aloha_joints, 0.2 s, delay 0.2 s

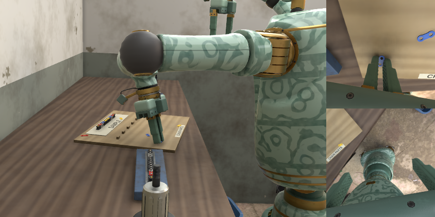R joints 142 33 -94 106 -93 121 -146, 394 -118 1172, 0 0 -100, 0 -100 0, 110. L joints 103 65 -106 122 129 -101 96, 364 280 874, -27 -5 -96, 18 -98 0, 10. Torso joints 265. Camera -229 1091 1205, 57 -79 -23, -81 -59 5
[1.793, 1.129, -1.853, 2.122, 2.256, -1.758, 1.684, 0.09, 2.476, 0.569, -1.646, 1.854, -1.620, 2.103, -2.555, 1.00, 0.265]

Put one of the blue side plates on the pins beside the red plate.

[1.874, 1.235, -1.819, 2.204, 2.341, -1.876, 1.571, 0.06, 2.476, 0.569, -1.646, 1.853, -1.620, 2.104, -2.555, 1.00, 0.265]
